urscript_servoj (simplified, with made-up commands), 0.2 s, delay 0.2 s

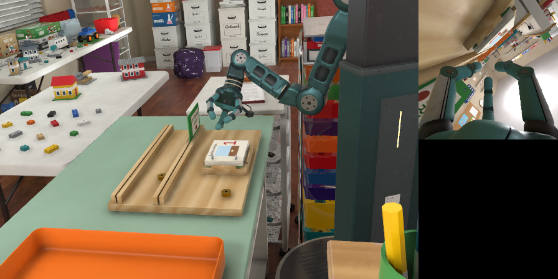R joints -54 13 111 36 -110 -88, 128 402 870, -81 50 -30, -40 -10 91, 30, tips 0 -23 152, 20 12 153, -20 12 152. Torso joints 576. Base. Camera -1093 686 1340, 90 -18 -39, -23 -97 -8
servoj([-0.9355, 0.2293, 1.9402, 0.6336, -1.9188, -1.5304])
rq_move(204)
set_thumb([0.000, -0.023, 0.152])
set_index([0.020, 0.012, 0.153])
set_middle([-0.020, 0.012, 0.152])
set_torso([0.576])
set_base([0.000, 0.000, 0.0000])

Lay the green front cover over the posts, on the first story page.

servoj([-0.8551, 0.3066, 1.9273, 0.6496, -1.8909, -1.8164])
set_thumb([0.000, -0.023, 0.153])
set_middle([-0.020, 0.012, 0.153])
set_base([0.000, 0.000, -0.0004])
